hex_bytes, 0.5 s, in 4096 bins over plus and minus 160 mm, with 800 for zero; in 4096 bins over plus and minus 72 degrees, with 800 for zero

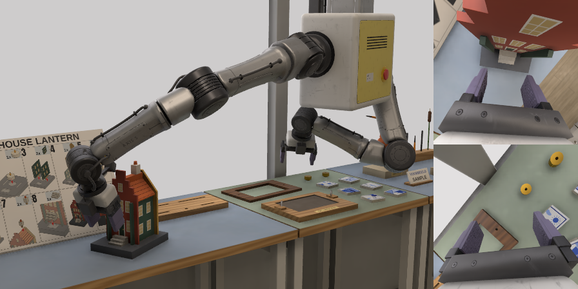R 282 484 2198, -7 88 47, 100 8 -1, 94. L -275 489 1506, 20 91 37, 88 0 -47, 64. Base. Camera 582, 0 19 98, 100 0 0

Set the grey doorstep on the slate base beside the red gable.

8008008008008008000007F480E64A80080080040A800800800
